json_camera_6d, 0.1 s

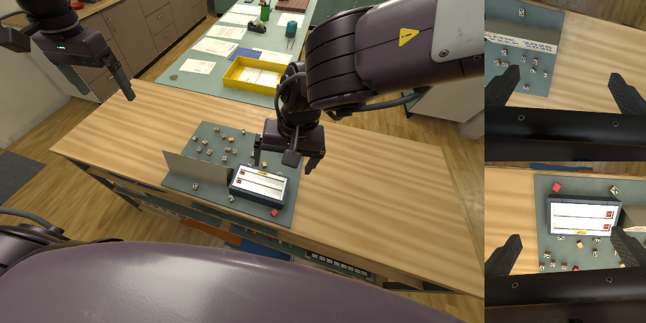R 96 8 436, 0 56 83, -98 -15 11, 110. L -320 -165 428, 0 56 83, -98 -16 11, 110. Base. Camera 661, 0 -56 -83
{"right": {"position": [0.096, 0.008, 0.436], "rotation": [-0.187, 0.816, -0.548, -0.982, -0.155, 0.105], "gripper": 0.110}, "left": {"position": [-0.320, -0.165, 0.428], "rotation": [-0.188, 0.815, -0.548, -0.982, -0.155, 0.105], "gripper": 0.110}, "base": [0.000, 0.000, 0.000]}

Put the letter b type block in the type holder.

{"right": {"position": [0.096, 0.008, 0.436], "rotation": [-0.187, 0.816, -0.546, -0.982, -0.155, 0.106], "gripper": 0.110}, "left": {"position": [-0.320, -0.164, 0.428], "rotation": [-0.188, 0.816, -0.547, -0.982, -0.155, 0.106], "gripper": 0.110}, "base": [0.012, 0.047, 0.006]}
